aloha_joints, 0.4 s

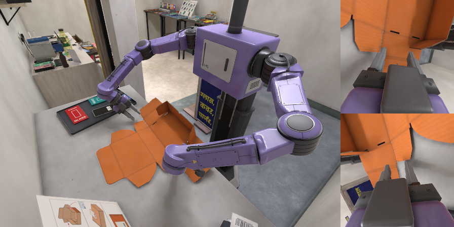R joints 76 38 79 63 -19 -110 -22, 485 -212 846, -54 41 -74, 78 -10 -62, 40. L joints 78 49 80 86 -26 -98 -23, 435 179 873, -50 -44 -75, -83 -1 56, 60. Torso joints 781. Base. Camera 724 529 1465, -42 -66 -63, -84 54 0
[1.354, 0.853, 1.396, 1.499, -0.450, -1.707, -0.408, 0.64, 1.318, 0.669, 1.385, 1.093, -0.338, -1.911, -0.387, 0.43, 0.781, 0.000, 0.000, 0.000]

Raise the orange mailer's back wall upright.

[1.335, 1.007, 1.378, 1.769, -0.556, -1.605, -0.377, 0.64, 1.364, 0.579, 1.273, 0.976, -0.226, -2.007, -0.075, 0.43, 0.781, 0.000, 0.000, 0.000]
